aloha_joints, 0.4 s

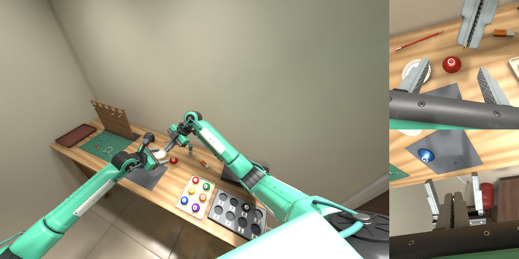R joints 41 18 -28 89 -109 92 104, 638 -65 984, 0 68 -74, -90 -32 -29, 3. L joints 44 26 -59 97 -129 45 -18, 644 -31 938, 44 -69 -58, -90 -38 -23, 76. Torso joints 705. Camera 136 -29 1507, 73 -27 -63, -34 -94 0
[0.772, 0.451, -1.028, 1.701, -2.243, 0.792, -0.315, 0.69, 0.716, 0.312, -0.495, 1.548, -1.900, 1.600, 1.809, 0.02, 0.705]

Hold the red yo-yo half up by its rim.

[0.703, 0.296, -1.004, 1.389, -2.098, 0.551, -0.395, 0.69, 0.716, 0.312, -0.495, 1.549, -1.900, 1.599, 1.810, 0.00, 0.705]
